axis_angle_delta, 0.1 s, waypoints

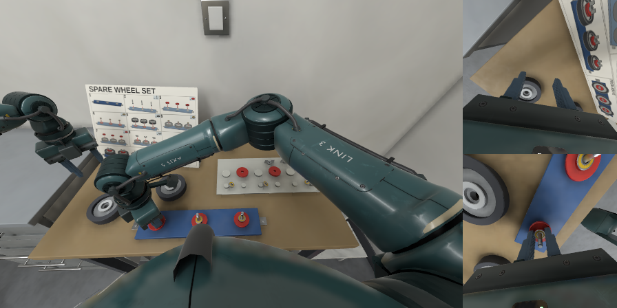R 326 170 37, -1 1 -100, -84 -54 0, 21. L 501 373 105, 0 0 -100, 54 -84 0, 55. Base. Head -10 45. Camera 110 -14 482, 70 -12 -70, -17 -99 0

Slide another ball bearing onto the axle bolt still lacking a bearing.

right rotation: -0.07 -1.00 0.03 0.4; gripper: 6.9
left position: 0.0 0.0 0.0; rotation: -0.44 0.89 -0.12 0.5
base: -0.1 0.0 0.0
head: 0.3 0.0
